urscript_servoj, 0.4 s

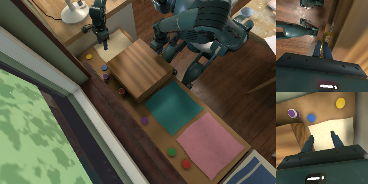R joints 124 59 -121 103 -83 75 -141, 494 -314 142, 23 -1 -97, 2 -100 1, 56. L joints 137 -7 -117 119 -51 46 8, 245 -53 90, 0 0 -100, 100 0 0, 10. Torso joints 263. Base. Camera 635 324 829, -14 -33 -93, -77 63 -10
servoj([2.1599, 1.0303, -2.1154, 1.8031, -1.4495, 1.3067, -2.4532]) # right
rq_move(125) # right
servoj([2.3995, -0.1306, -2.0333, 2.0752, -0.8863, 0.8099, 0.1447]) # left
rq_move(232) # left
set_torso([0.263])
set_base([0.000, 0.000, 0.0000])

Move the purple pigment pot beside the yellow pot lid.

servoj([2.0007, 0.8322, -2.0945, 1.5162, -1.3871, 1.2384, -2.5470]) # right
servoj([2.3973, -0.1310, -2.0331, 2.0739, -0.8884, 0.8127, 0.1367]) # left
rq_move(237) # left
